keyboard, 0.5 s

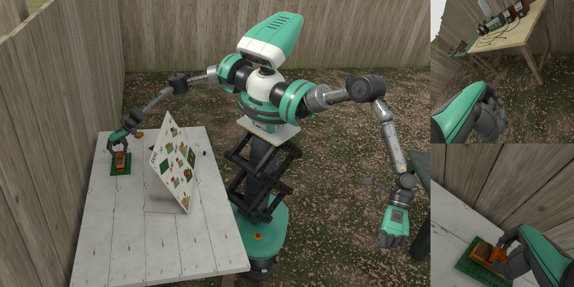R -419 917 1259, -1 100 -1, -98 -1 -19, 26, tips 17 23 124, 26 63 125, 6 64 125, -10 43 56, -22 42 51. L 591 827 695, 1 100 1, 40 -1 92, 0, tips 17 -37 106, 18 -57 108, 6 -43 74, -10 -40 66, -21 -39 59. Base. Camera 1001, 3 55 83, 100 -5 0

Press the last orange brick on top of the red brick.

R> d2 f6 s4 e2 x15 thumb -2 1 0
